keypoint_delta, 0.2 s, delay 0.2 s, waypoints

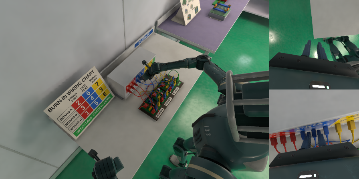R 66 950 766, -40 86 31, 60 -1 80, 22. L -100 762 85, -5 100 7, 82 0 57, 22. Base. Camera 1055, 1 82 57, 100 -1 0

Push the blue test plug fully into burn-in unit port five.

R500502501500500500500500500 L500499499499501502499501502 B500500500
